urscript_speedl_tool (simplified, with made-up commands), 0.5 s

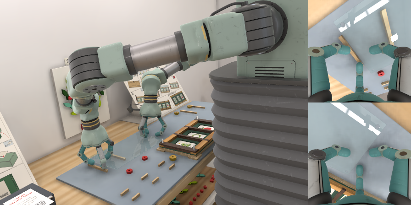R -64 478 1110, -11 98 -14, 57 18 80, 45, tips 0 -31 133, 26 15 133, -26 15 133. L -234 468 877, 5 99 9, 58 -10 81, 46, tips 0 31 133, 27 -15 132, -26 -15 133. Base. Camera 492, -3 28 96, 100 9 0

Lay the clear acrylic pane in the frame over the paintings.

right: speedl(in_tool([0.000, -0.015, 0.004, 0.00, 0.00, 0.00]), a=5)
right: rq_move(173)
right: set_thumb([0.000, 0.000, 0.000])
right: set_index([0.000, 0.000, 0.000])
right: set_middle([0.000, 0.000, 0.000])
left: speedl(in_tool([-0.001, 0.016, 0.003, 0.00, 0.00, 0.00]), a=5)
left: rq_move(173)
left: set_thumb([0.000, 0.000, 0.000])
left: set_index([0.000, 0.000, 0.000])
left: set_middle([0.000, 0.000, 0.000])
set_base([0.000, 0.000, 0.000])
